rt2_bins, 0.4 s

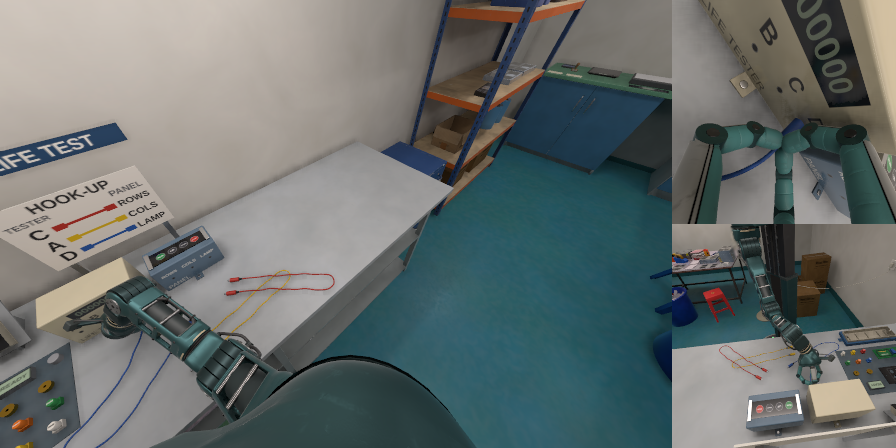R 264 618 43, 41 57 -71, 91 -21 36, 2, tips 0 -10 136, 6 3 132, -10 6 136. Base. Camera 105 11 682, 67 13 -74, 18 -98 0

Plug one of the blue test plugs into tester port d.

0 123 122 128 128 128 128 255 128 125 130 131 130 130 124 130 130 128 128 128
